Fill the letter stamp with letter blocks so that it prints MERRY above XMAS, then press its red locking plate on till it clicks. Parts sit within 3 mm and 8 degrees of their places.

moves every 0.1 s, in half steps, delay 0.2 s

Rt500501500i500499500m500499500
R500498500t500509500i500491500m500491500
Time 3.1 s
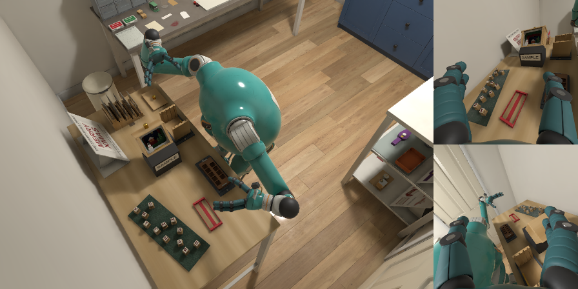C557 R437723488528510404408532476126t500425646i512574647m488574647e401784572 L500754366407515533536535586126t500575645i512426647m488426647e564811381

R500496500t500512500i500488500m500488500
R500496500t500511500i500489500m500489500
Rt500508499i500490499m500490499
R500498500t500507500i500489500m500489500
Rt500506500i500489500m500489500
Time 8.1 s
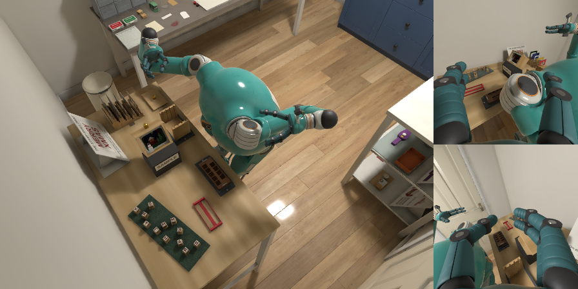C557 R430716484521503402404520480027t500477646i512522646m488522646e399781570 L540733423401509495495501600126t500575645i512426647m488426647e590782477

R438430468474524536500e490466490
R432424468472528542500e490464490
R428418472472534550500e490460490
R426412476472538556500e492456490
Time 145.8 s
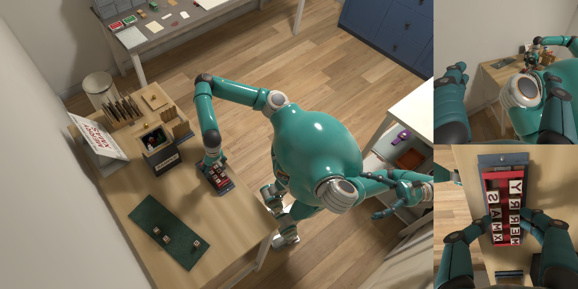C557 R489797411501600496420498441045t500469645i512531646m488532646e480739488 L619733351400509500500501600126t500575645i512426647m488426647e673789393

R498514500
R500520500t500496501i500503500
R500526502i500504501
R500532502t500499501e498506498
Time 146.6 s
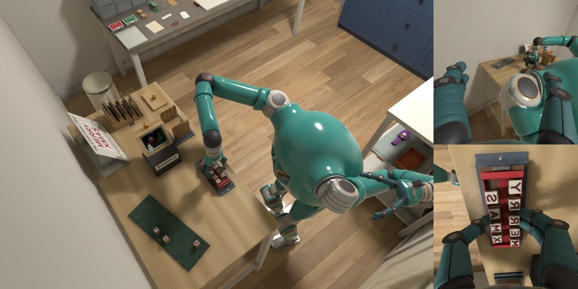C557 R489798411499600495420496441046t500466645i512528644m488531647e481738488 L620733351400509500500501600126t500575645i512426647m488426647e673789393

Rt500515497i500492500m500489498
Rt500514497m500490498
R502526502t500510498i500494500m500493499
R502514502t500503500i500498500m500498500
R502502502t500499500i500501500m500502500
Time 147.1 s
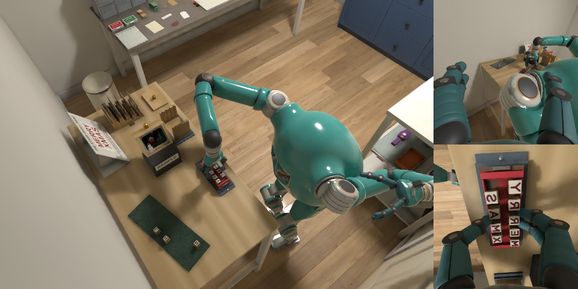C557 R489798411499600495420497441043t500468645i512528644m488529646e481738488 L619733351400509500500501600126t500575645i512426647m488426647e673789393

R500500500t500497500i500502500m500503500
R500500500t500496500i500503500m500504500
Rt500496500i500504500m500504500
R500504500t500491500i500510501m500509500
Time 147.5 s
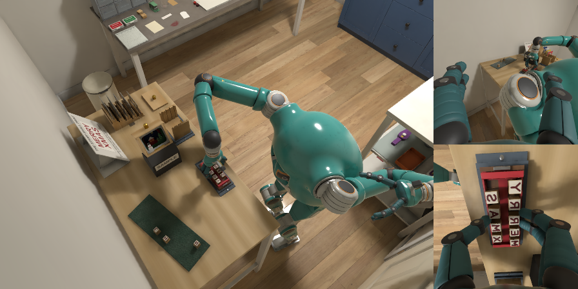C557 R489798411500600496420498440048t500466645i512530644m488531646e481738488 L619733351400509500500501600126t500575645i512426647m488426647e673789393

R500510500t500493501i500509502m500508501
R500514500m500507501
R500510500i500504501
R500504500
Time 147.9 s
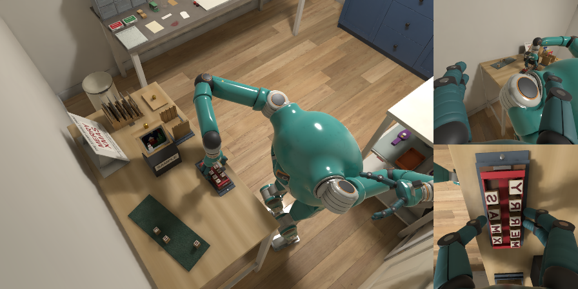C557 R489799411501600496420498440064t500458645i512539646m488539646e480739488 L619733351400509500500501600126t500575645i512426647m488426647e673789393

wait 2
Rt500505500i500495500m500495500
hold
Rt500505500
Rt500501500i500500501m500499500
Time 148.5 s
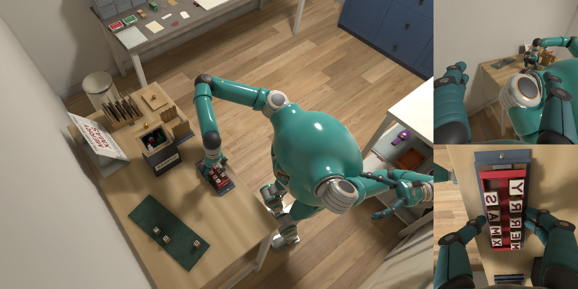C557 R489800411501600496420498440064t500459646i512540646m488540647e480739488 L619733351400509500500501600126t500575645i512426647m488426647e673789393

Rt500504499i500498500m500498499
Rt500508499i500494499m500495499
Rt500512498i500491499m500492499
hold
Rt500512498i500491499m500491499
Ri500491499m500491499
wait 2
R500498500
R500496500
R500492500
R500492500
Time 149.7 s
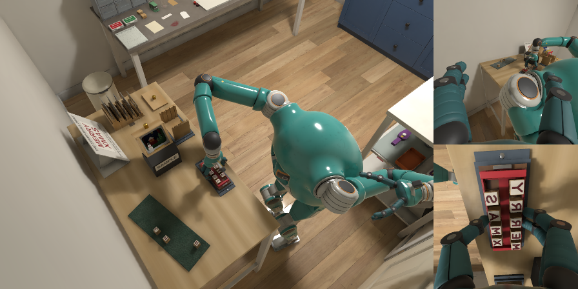C557 R489800411501600496420498441055t500463645i512535647m488535646e480739488 L619733351400509500500501600126t500575645i512426647m488426647e673789393

hold
R500498500
hold
hold
hold
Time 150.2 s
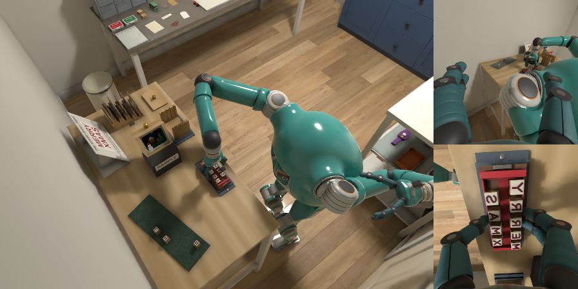C557 R489799411501600496420498441055t500463645i512535647m488535646e480739488 L619733351400509500500501600126t500575645i512426647m488426647e673789393

hold
R500502500
R500506500
R500506500
R500504500
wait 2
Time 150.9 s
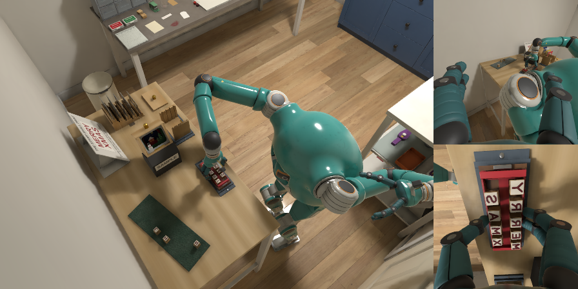C557 R489800411501600496420498441055t500463645i512535647m488535646e480740488 L619733351400509500500501600126t500575645i512426647m488426647e673789393

Rt500506499i500496499m500496499
R502502500t500499500i500499500m500499500
Rt500498500i500502500m500502500
R500500500t500497500i500503500m500503500
R500490500t500496500i500504500m500504500
R500478500t500492500i500508500m500508500
R500462500t500490500i500511500m500511500
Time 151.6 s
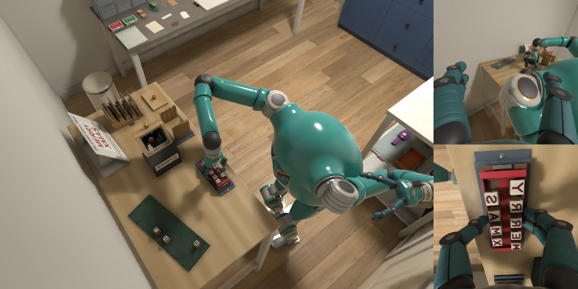C557 R489800411501600496420498440060t500461645i512538647m488538646e480740488 L619733351400509500500501600126t500575645i512426647m488426647e673789393

R498452502i500509500
R492460510498500504500
R482470522494500508500
R466462542486500514500
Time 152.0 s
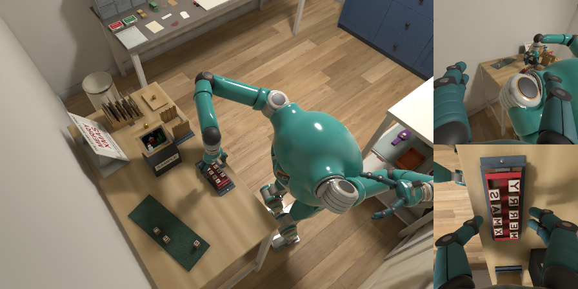C557 R489792412500600496420498441079t500451645i512548647m488548647e481736488 L619733351400509500500501600126t500575645i512426647m488426647e673789393

R450448560480500520500e542480598
R446442568480500524500
R448442566480498524500
R458456550484500518500
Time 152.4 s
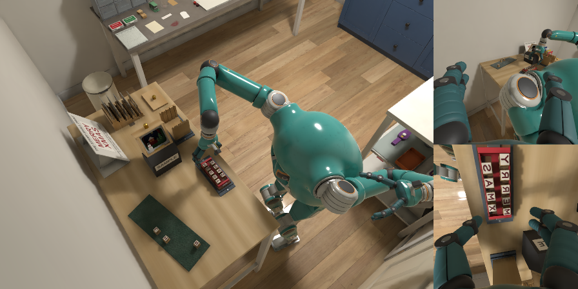C557 R480782422488598485421481442081t500450645i512549647m488549646e487733502 L619733351400509500500501600126t500575645i512426647m488426647e673789393

R472472532490500512500
R484484516
R492494508498500502500
hold
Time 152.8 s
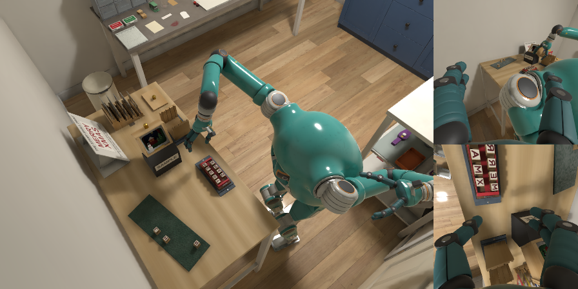C557 R472773431475593474425465444081t500450645i512549647m488549646e497732518 L619733351400509500500501600126t500575645i512426647m488426647e673789393

hold
hold
hold
hold
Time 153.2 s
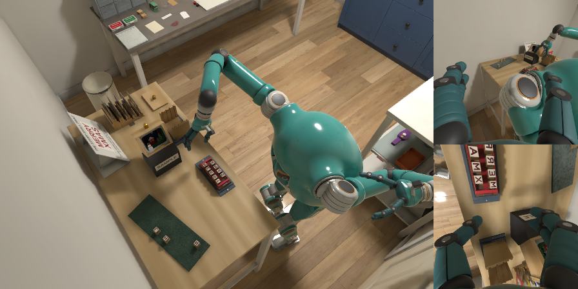C557 R471773432475593474425464444081t500450645i512549647m488549646e498732520 L619733351400509500500501600126t500575645i512426647m488426647e673789393

hold
hold
hold
hold
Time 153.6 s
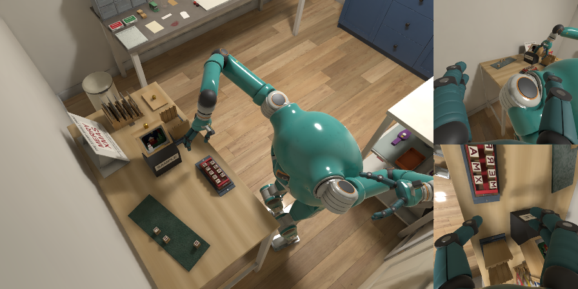C557 R471773432475593474425464444081t500450645i512549647m488549646e498732520 L619733351400509500500501600126t500575645i512426647m488426647e673789393

hold
hold
hold
hold
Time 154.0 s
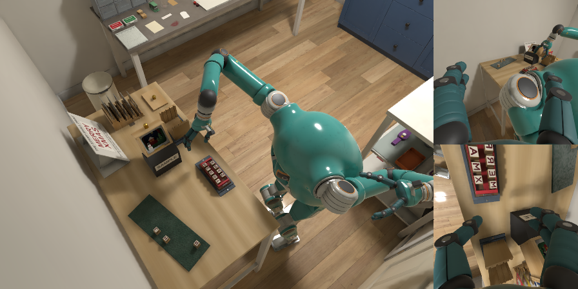C557 R471773432475593474425464444081t500450645i512549647m488549646e498732520 L619733351400509500500501600126t500575645i512426647m488426647e673789393

done
